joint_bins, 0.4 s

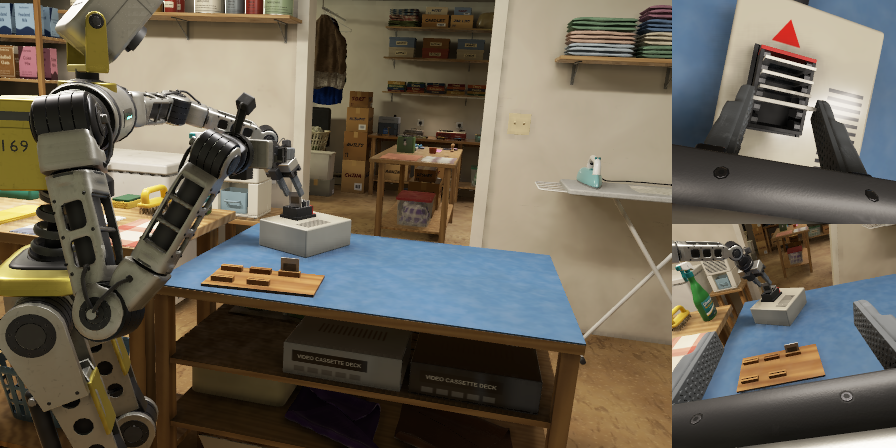R joints 10 19 16 139 -89 78 -26, 356 -119 1161, 39 92 -7, 92 -39 1, 110. L joints 94 70 -113 61 89 -44 -142, 532 621 953, 46 25 -85, 64 -76 13, 49. Torso joints 454. Base. Camera 262 -1207 1280, 22 95 -22, 98 -21 5

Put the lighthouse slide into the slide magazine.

128 128 128 128 128 128 128 255 127 120 123 126 114 123 138 107 128 128 128 128
